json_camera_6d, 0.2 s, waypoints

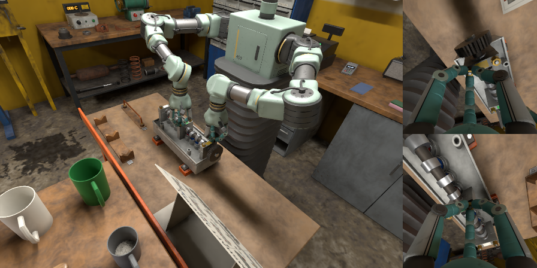R -93 -51 977, -5 76 65, -94 -26 23, 8, tips 0 -12 146, 11 6 146, -11 6 146. L 52 16 911, -4 76 65, -74 41 -53, 8, tips 0 12 146, 10 -6 146, -11 -6 146. Base. Camera 780, 5 -76 -65
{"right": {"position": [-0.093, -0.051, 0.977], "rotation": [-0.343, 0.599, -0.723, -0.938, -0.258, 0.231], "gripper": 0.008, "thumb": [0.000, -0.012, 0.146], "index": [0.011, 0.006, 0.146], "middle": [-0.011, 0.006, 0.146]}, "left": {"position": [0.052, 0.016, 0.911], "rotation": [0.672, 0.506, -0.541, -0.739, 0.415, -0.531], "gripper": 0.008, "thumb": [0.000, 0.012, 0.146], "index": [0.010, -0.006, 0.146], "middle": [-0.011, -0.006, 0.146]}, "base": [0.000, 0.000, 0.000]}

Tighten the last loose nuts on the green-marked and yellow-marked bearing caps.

{"right": {"position": [-0.093, -0.052, 0.977], "rotation": [-0.843, 0.318, -0.434, -0.535, -0.570, 0.623], "gripper": 0.000, "thumb": [0.000, 0.003, 0.138], "index": [-0.009, -0.005, 0.133], "middle": [0.008, -0.004, 0.134]}, "left": {"position": [0.052, 0.015, 0.910], "rotation": [0.084, 0.655, -0.751, -0.995, 0.020, -0.093], "gripper": 0.000, "thumb": [0.000, -0.004, 0.138], "index": [-0.008, 0.005, 0.134], "middle": [0.008, 0.005, 0.134]}, "base": [0.000, 0.000, 0.000]}
